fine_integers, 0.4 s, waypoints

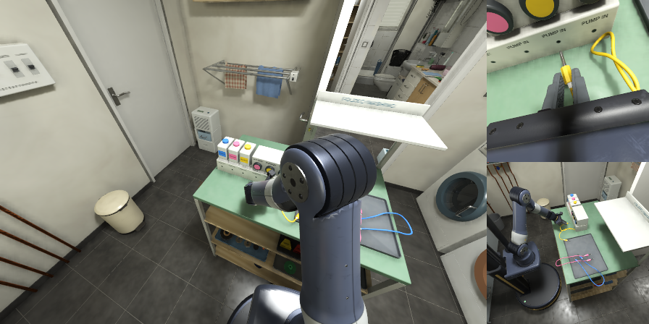R 504 229 64, 69 -6 -73, -9 -100 -1, 15. Base. Camera 20 180 671, 71 22 -67, 30 -95 0
50402,22921,6376,28881,-1359,11518,1470,0,0,0

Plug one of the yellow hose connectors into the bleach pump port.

51737,23344,4776,28928,-1334,11502,0,24,27,-2
